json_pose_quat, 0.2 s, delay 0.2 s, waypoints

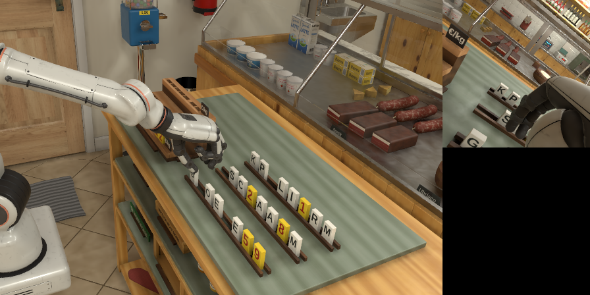R 549 -98 118, 23 0 -97, 97 1 23, 24, tips 21 44 177, 33 89 178, 9 90 178, -14 57 94, -30 56 85. Base. Camera 86 -1033 784, 42 75 -51, 89 -45 6
{"arm": {"position": [0.549, -0.098, 0.118], "rotation": [0.082, 0.700, 0.705, 0.085], "gripper": 0.024, "thumb": [0.021, 0.044, 0.177], "index": [0.033, 0.089, 0.178], "middle": [0.009, 0.090, 0.178], "ring": [-0.014, 0.057, 0.094], "little": [-0.030, 0.056, 0.085]}, "base": [0.000, 0.000, 0.000]}

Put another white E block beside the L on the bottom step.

{"arm": {"position": [0.555, -0.185, 0.108], "rotation": [0.066, 0.712, 0.696, 0.070], "gripper": 0.025, "ring": [-0.014, 0.058, 0.093], "little": [-0.031, 0.056, 0.084]}, "base": [0.000, 0.000, 0.001]}
